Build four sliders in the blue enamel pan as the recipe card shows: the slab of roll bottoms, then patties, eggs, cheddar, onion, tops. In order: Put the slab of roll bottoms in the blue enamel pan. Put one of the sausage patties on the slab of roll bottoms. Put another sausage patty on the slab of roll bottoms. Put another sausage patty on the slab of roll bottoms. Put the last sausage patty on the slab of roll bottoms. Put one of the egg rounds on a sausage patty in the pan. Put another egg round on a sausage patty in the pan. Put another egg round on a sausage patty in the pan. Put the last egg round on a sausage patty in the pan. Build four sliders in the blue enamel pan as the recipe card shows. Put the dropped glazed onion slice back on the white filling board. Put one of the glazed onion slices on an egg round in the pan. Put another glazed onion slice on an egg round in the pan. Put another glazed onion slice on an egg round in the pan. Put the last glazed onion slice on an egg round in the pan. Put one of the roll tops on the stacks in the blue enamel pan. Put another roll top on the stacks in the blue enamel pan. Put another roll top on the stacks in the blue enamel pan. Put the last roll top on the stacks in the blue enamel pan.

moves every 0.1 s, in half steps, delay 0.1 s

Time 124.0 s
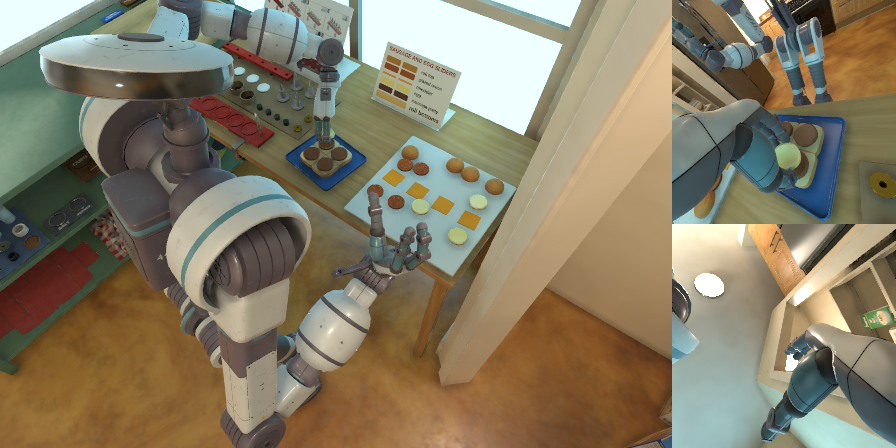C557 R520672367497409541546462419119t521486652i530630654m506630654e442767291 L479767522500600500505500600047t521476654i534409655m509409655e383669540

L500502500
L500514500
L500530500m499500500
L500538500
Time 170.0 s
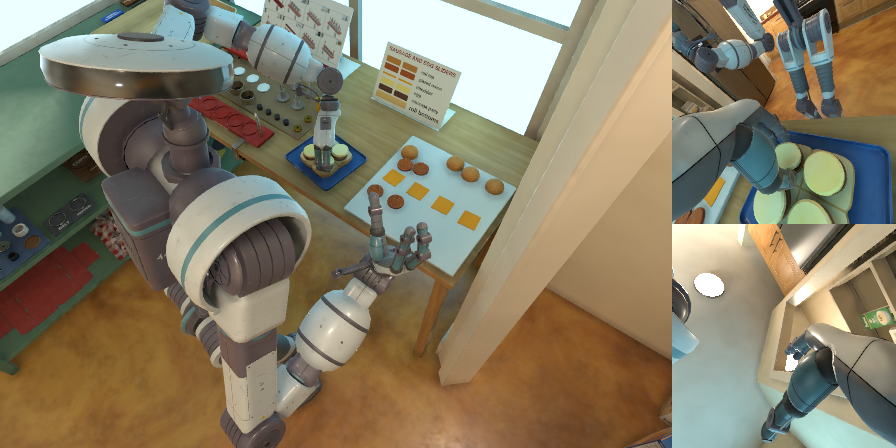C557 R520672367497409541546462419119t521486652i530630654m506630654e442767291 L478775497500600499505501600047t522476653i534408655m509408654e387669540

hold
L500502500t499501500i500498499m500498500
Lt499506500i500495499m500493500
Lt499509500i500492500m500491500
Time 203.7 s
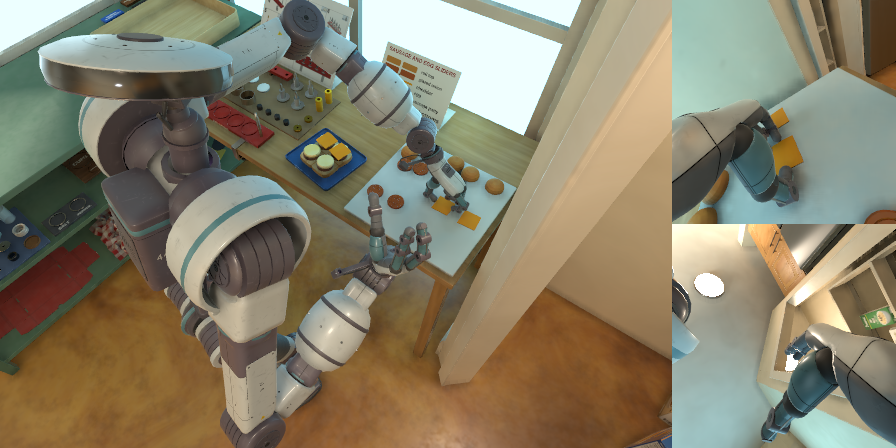C557 R520672367497409541546462419119t521486652i530630654m506630654e442767291 L573786455502600498419503559030t524477634i524407635m509445593e468667512

hold
hold
Lt500499500i500502500
Lt500495500i501505500
Lt500492500i501509500
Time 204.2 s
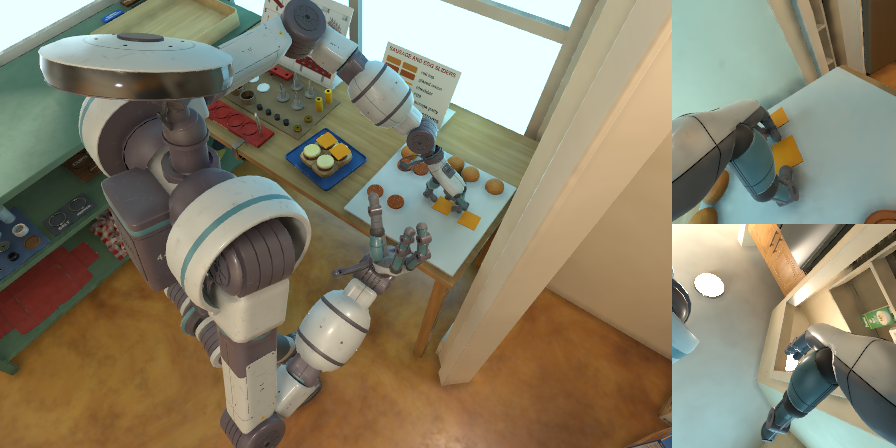C557 R520672367497409541546462419119t521486652i530630654m506630654e442767291 L573786455502600498419502559029t524476634i524407635m509445593e468666511

Lt500489500i501510500
Li500505500
L500502500t500499500i500504500
Li500502500
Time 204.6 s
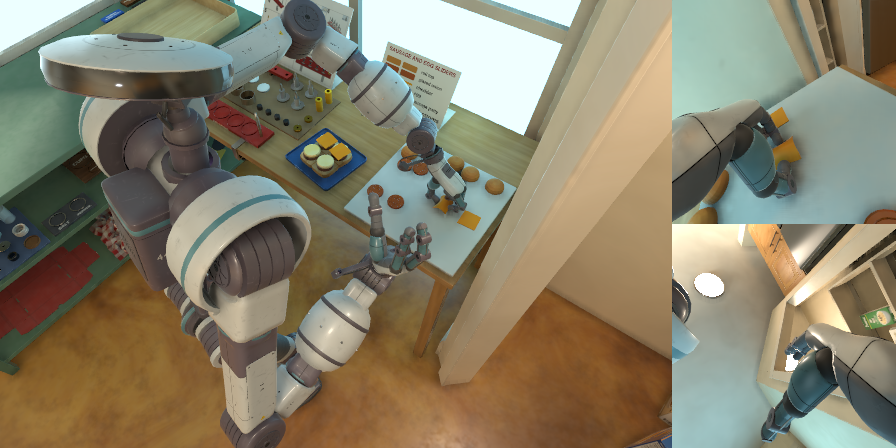C557 R520672367497409541546462419119t521486652i530630654m506630654e442767291 L573786455502600498419502559015t524466634i526417635m509445593e468666511

Lt500501500
L500502500t500498500
Lt500499499i500502499
Lt501498499i501505499m500500496
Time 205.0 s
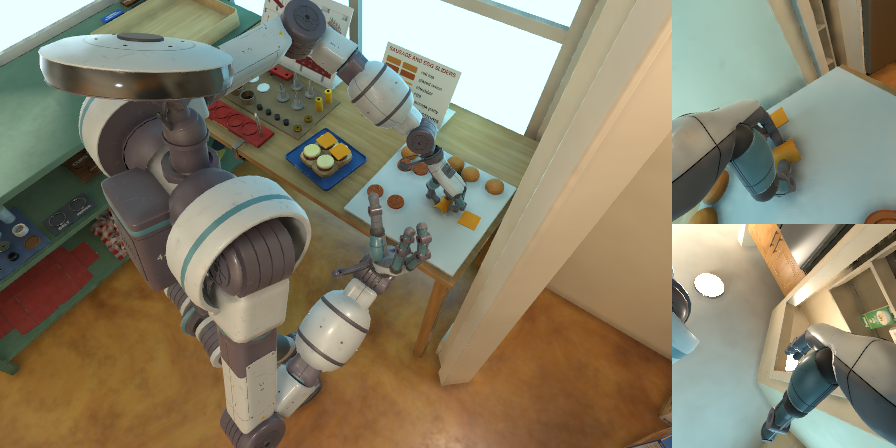C557 R520672367497409541546462419119t521486652i530630654m506630654e442767291 L573786455502600498419502559013t524466633i526419635m509445593e468667511

hold
L502502501t500498499m500500496
Lt500499500m500500496
Lt500501501i500499501
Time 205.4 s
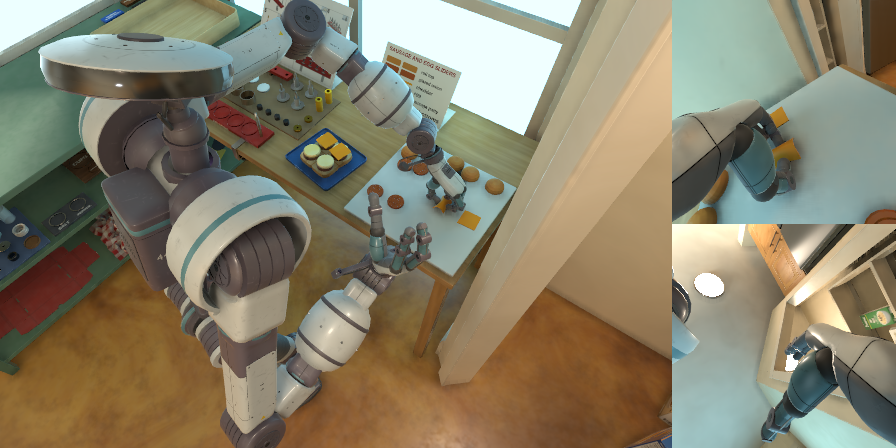C557 R520672367497409541546462419119t521486652i530630654m506630654e442767291 L573787455502600498419502559009t524464632i527424634m509445588e468667511

Lt500501501m500500501
L500502500m500501504
hold
Lm500500503
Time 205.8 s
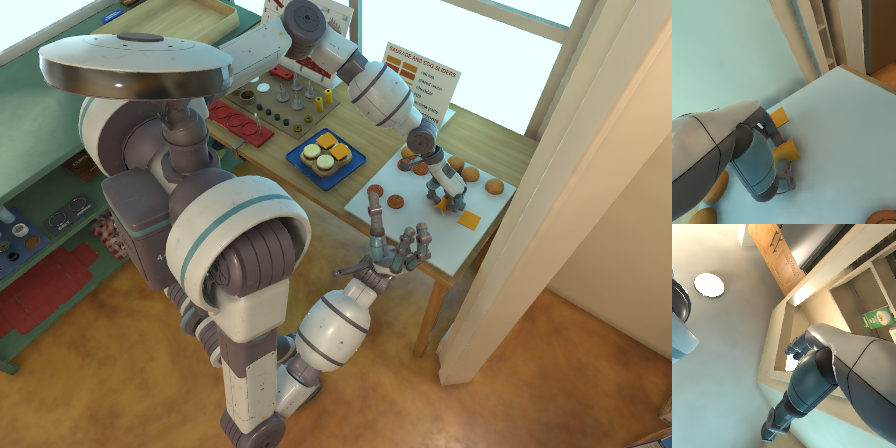C557 R520672367497409541546462419119t521486652i530630654m506630654e442767291 L573786455502600498419502559009t524464633i527423635m509446590e468667511

hold
hold
Lm500500501
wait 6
Lt500498500i500501500m500500499
L500502500t500497499i500503499m500500496
hold
L500500500t500497500m500500496
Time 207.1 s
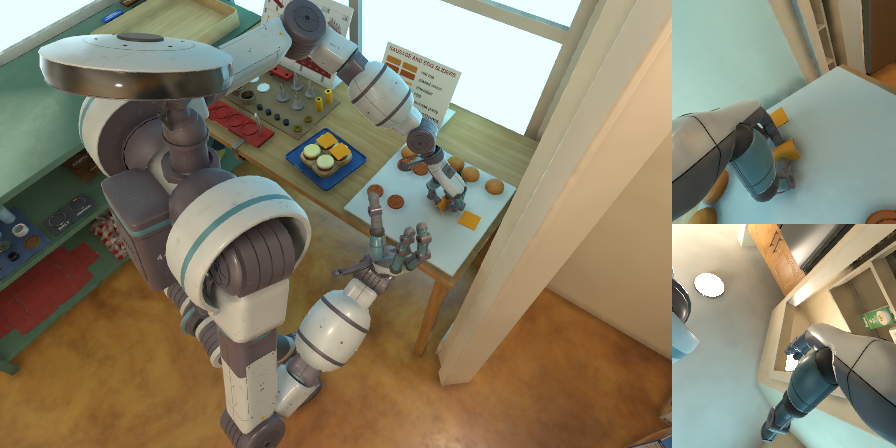C557 R520672367497409541546462419119t521486652i530630654m506630654e442767291 L573787455502600498419502559007t524463632i527425634m509446589e468667511

Li500502500m500500496
Lt500498500m500500496
Lt500498500i500502500m500500496
L500498500
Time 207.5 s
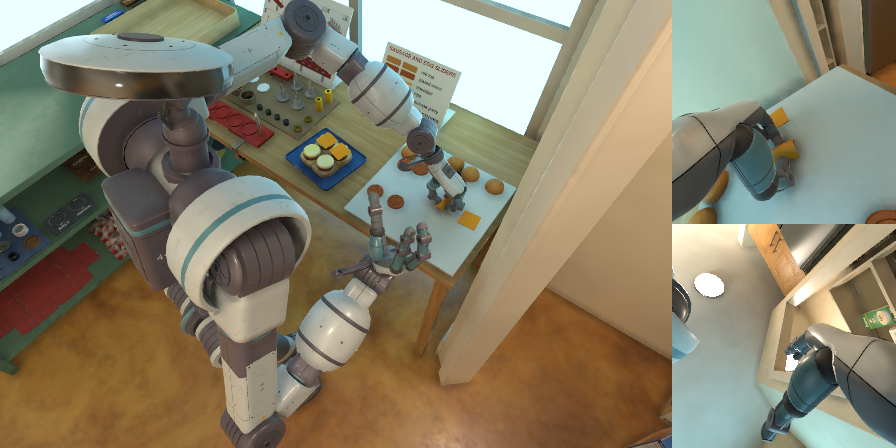C557 R520672367497409541546462419119t521486652i530630654m506630654e442767291 L573786455502600498419502559004t524460632i527427634m509446584e468667511

L500492500
L498480499i500500501m500500501
L498460499m500500503
L495438503m500500504
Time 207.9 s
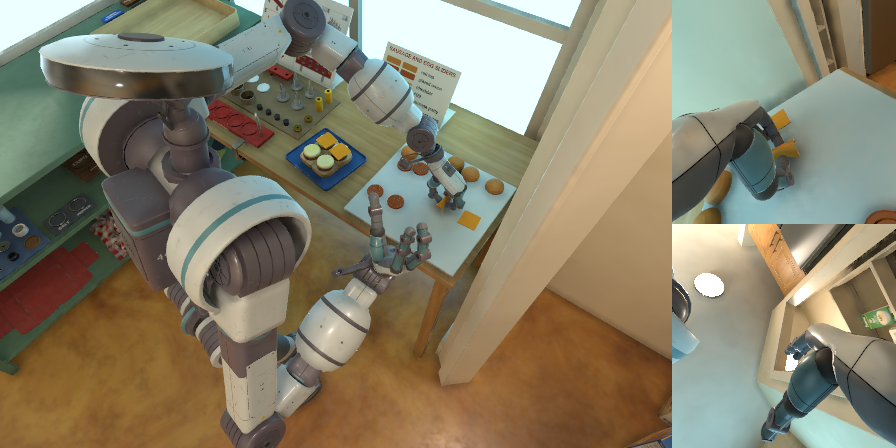C557 R520672367497409541546462419119t521486652i530630654m506630654e442767291 L573783455502600498419502559002t525459632i527428635m509446583e468665512

L483424508m500500504e481434516
L465420516499502502500i500501500m500500504e464428526
L442436524499504502500t500500501m500500503
L418468536499506502500m500500503
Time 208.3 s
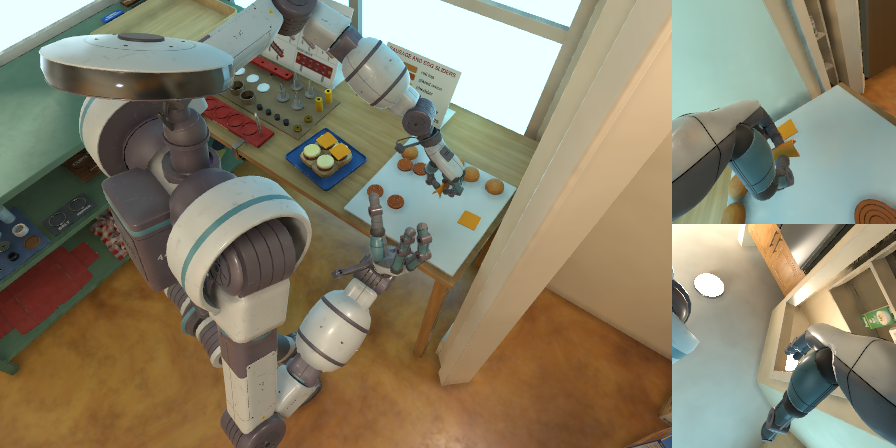C557 R520672366497409541546462419119t521486652i530630654m506630654e442767291 L568767458502600499420502560002t525459632i527428635m509446588e464652515

L401494544499506502500e415490554
L398502550499506502500m500500502e410496553
L398500548499506502500e404500551
L397502545499508502500e400508550
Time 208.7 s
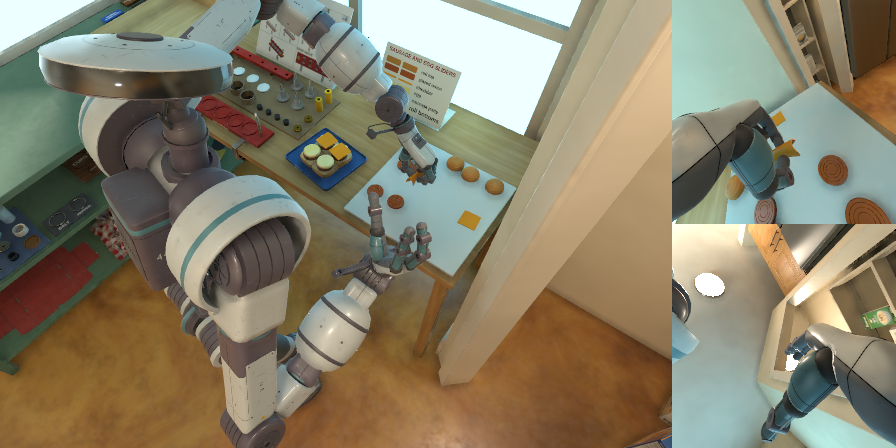C557 R520672367497409541546462420119t521486652i530630654m506630654e442767291 L548765467502600499422502563002t525459633i527428635m509446591e447646525

L397502545499508502500e397512545
L399502546499506502500e383528544
L398500548499506502500e374540539
L396504549499506502500m500500501e376534531
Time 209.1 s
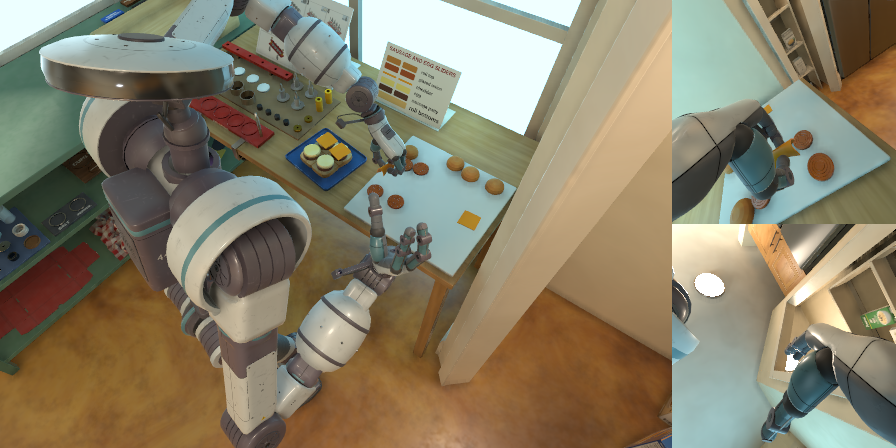C557 R520672366497409541546462420119t521486652i530630654m506630654e443767291 L526765476502600499425502566002t525459633i527428635m509446591e425648535

L398502548499508502500e380522522
L399500546499508502500e384518515
L399500546499506502500e376528509
L398504548499506502500e371538501
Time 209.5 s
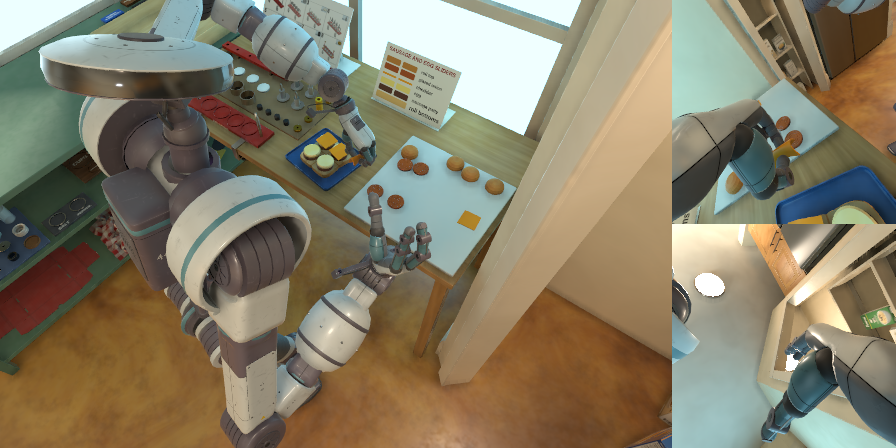C557 R520672367497409541546462420119t521486652i530630654m506630654e443767291 L504765486502600499429502570002t525459633i527428635m509446592e398653540

L400502548501506502500
L405502545501506502500
L425510534499506502500
L453520523
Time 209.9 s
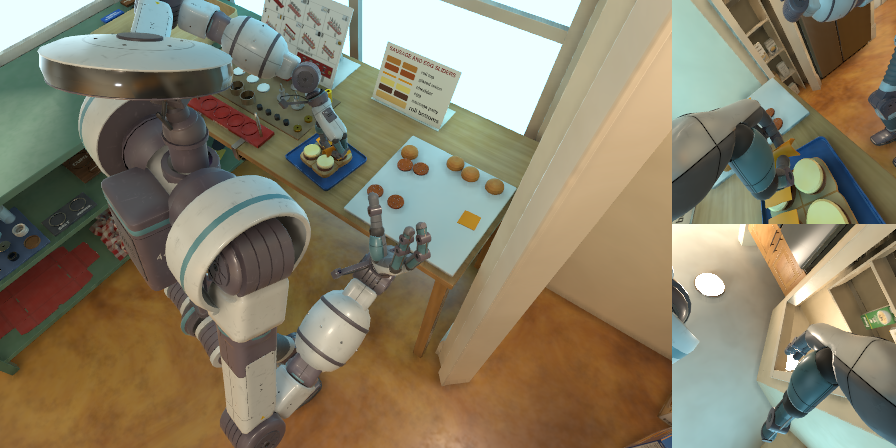C557 R520672367497409541546462420119t521486652i530630654m506630654e442767291 L484765496502600499432501573002t525459633i527428635m509446592e372659539

L477520510
L493510504
hold
hold
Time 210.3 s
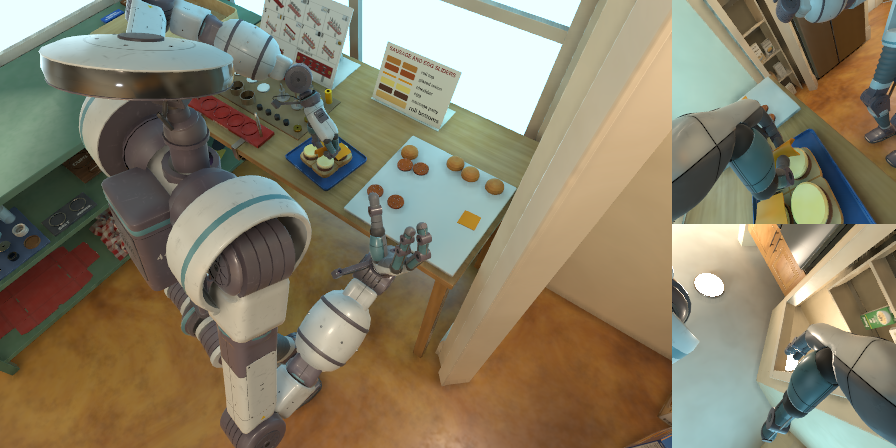C557 R520672367497409541546462419119t521486652i530630654m506630654e442767291 L479768498501600499433501574002t525459633i527428635m509446592e365662538

hold
L500516500
L499532502e516506502
L499540502
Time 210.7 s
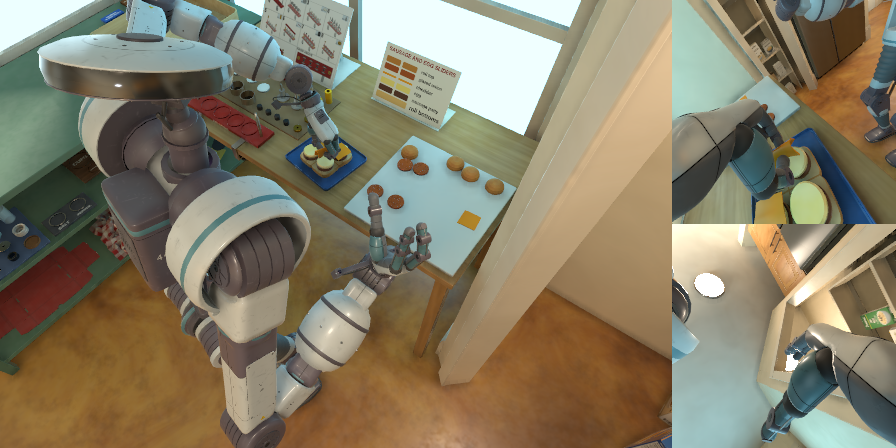C557 R520672366497409541546462419119t521486652i530630654m506630654e442767291 L479770498501600499432501574002t525459633i527428635m509446592e366662538

L500534500
L499524498
hold
hold
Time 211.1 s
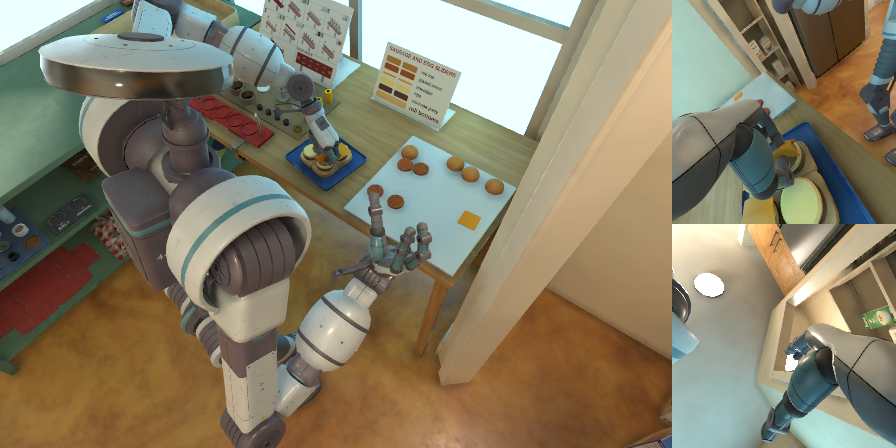C557 R520672367497409541546462419119t521486652i530630654m506630654e442767291 L479777498501600499433501574002t525459633i527428635m509446592e369664539

hold
hold
Lt499504501i499495501
Lt499512503i498485502m500500501
Lt500513500i498482501
